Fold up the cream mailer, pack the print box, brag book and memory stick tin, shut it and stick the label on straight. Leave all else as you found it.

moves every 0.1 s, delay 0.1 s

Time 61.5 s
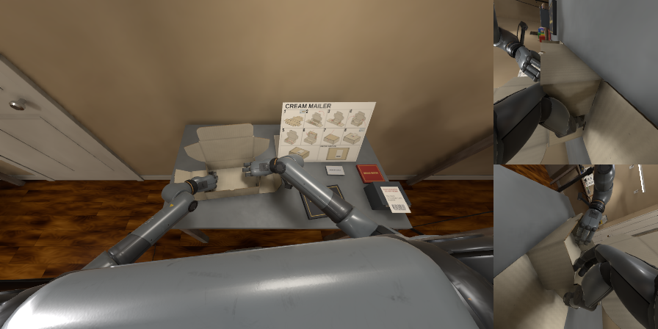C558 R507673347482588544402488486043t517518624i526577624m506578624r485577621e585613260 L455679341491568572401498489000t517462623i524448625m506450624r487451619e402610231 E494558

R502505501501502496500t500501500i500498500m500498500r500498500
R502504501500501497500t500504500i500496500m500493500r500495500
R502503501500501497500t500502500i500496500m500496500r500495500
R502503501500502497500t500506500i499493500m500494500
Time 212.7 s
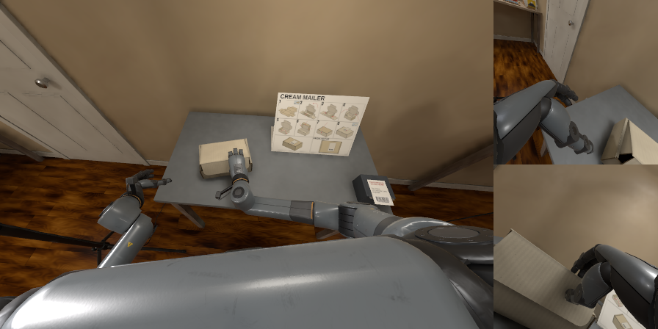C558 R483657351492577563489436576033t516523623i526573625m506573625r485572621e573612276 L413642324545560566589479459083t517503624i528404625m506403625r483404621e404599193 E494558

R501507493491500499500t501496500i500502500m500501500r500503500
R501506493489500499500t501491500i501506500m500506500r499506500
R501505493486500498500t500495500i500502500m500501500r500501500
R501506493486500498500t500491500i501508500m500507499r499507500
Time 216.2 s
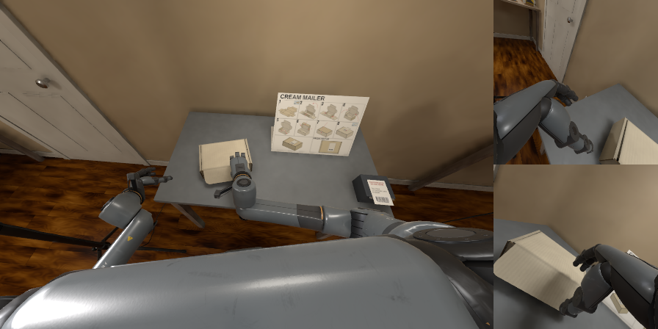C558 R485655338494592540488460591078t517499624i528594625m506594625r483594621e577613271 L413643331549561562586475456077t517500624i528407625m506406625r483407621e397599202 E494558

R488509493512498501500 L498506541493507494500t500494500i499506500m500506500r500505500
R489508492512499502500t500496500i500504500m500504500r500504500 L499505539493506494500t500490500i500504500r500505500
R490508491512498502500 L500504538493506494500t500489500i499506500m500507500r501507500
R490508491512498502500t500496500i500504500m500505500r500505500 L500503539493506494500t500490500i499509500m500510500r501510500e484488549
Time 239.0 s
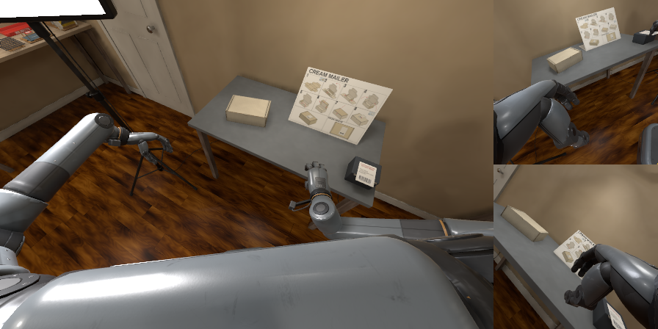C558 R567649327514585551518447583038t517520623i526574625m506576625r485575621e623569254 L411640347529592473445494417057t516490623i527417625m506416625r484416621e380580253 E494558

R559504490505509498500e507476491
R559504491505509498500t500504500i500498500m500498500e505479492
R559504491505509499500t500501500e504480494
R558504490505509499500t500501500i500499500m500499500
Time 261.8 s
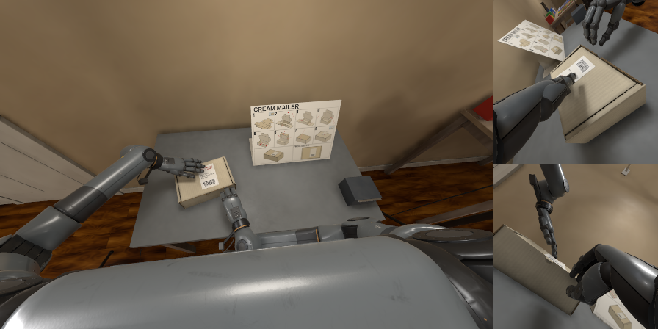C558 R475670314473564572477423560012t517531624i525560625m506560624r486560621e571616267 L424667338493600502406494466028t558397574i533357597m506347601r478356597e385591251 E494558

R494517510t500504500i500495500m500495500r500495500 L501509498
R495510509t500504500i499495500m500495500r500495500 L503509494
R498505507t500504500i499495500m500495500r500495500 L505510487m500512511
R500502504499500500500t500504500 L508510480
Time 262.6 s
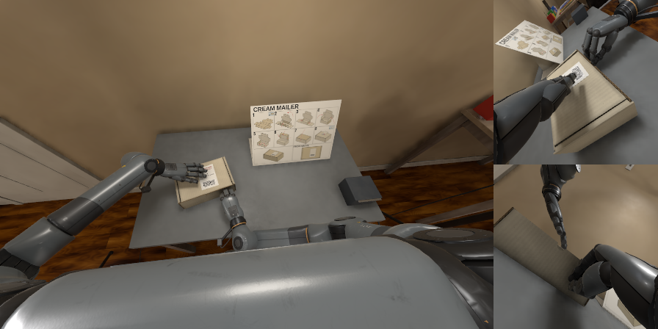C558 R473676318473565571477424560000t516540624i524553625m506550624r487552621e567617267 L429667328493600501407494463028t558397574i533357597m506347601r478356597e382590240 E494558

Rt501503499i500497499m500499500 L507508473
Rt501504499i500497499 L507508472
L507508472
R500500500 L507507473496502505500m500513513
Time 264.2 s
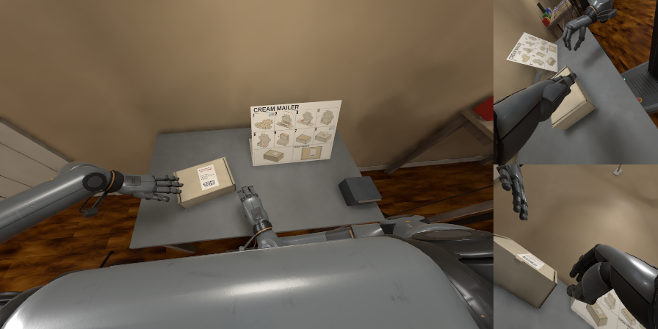C558 R497652308472565571477424561021t517528623i525565625m506565624r486566621e598603264 L410643301488599498407488464028t558397574i533357597m506347602r478356597e371551220 E494558

Ri500502500
hold
hold
hold
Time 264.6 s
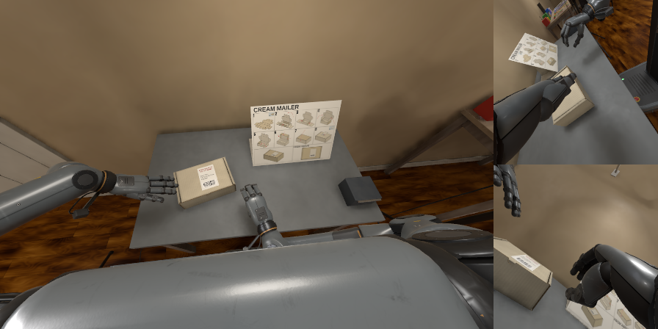C558 R498651308473565571477424561026t516525623i525568625m506568624r486568621e598603264 L409642301488599498407488464028t558397574i533357597m506347602r478356597e371550220 E494558

R500500498
R500500498
R500500499
hold
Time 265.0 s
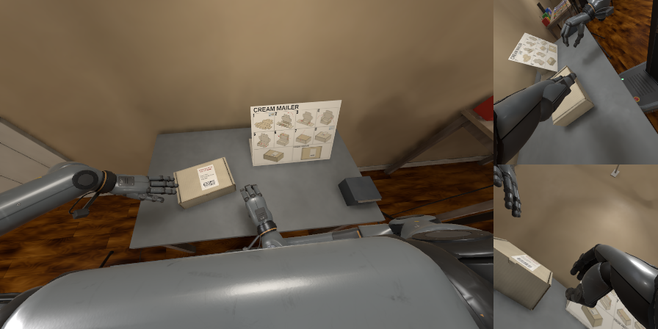C558 R497651307473565571477424561026t516525623i525568625m506568624r486568621e598603264 L409642301488599498407488464028t558397574i533357597m506347602r478356597e371550221 E494558

hold
hold
hold
hold
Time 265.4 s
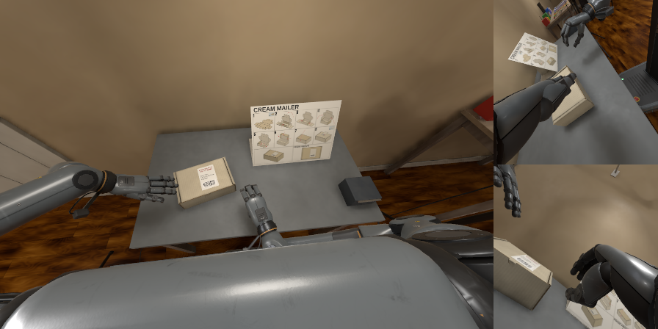C558 R498651307473565571477424561026t516525623i525568625m506568624r486568621e598603264 L409642301488599498407488464028t558397574i533357597m506347602r478356597e371550220 E494558

hold
hold
hold
hold
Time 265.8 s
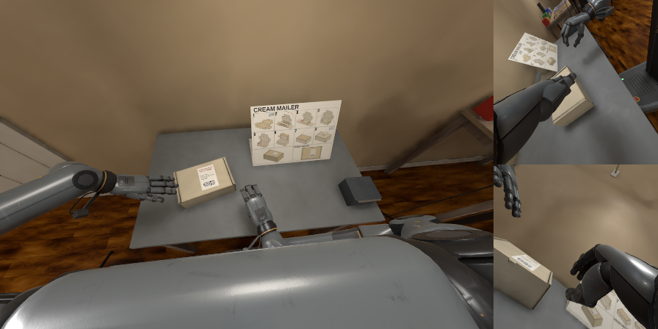C558 R498651307473565571477424561026t516525623i525568625m506568624r486568621e598603264 L409642301488599498407488464028t558397574i533357597m506347602r478356597e371550220 E494558

done
